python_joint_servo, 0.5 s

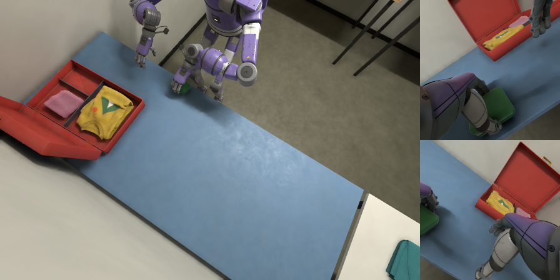R joints 57 46 -30 138 32 -100 52, 443 -180 893, 0 0 -100, 100 -2 0, 85, tips 15 -3 125, 21 96 125, 4 97 126, -13 97 122. L joints 99 33 -95 126 28 -85 95, 443 15 826, 1 -7 -100, -100 6 -1, 60, tips 15 -10 124, 21 -85 126, 4 -85 125, -13 -84 122. Torso joints 382. Base. Camera 990 457 1899, -31 -11 -94, -52 85 8
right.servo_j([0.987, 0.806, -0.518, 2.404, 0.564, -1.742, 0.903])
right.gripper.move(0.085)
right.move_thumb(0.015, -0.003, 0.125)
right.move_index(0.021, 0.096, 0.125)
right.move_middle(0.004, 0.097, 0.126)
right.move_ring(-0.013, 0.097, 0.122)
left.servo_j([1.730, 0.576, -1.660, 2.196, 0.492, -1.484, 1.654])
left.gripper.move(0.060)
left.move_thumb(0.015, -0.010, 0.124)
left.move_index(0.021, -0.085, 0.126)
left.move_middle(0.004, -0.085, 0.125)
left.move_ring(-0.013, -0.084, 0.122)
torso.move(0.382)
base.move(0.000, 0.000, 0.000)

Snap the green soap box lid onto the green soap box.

right.move_index(0.021, 0.097, 0.125)
left.servo_j([1.723, 0.576, -1.664, 2.189, 0.490, -1.481, 1.654])
left.gripper.move(0.066)
left.move_thumb(0.015, -0.006, 0.124)
left.move_index(0.021, -0.088, 0.125)
left.move_middle(0.004, -0.088, 0.125)
left.move_ring(-0.013, -0.088, 0.122)
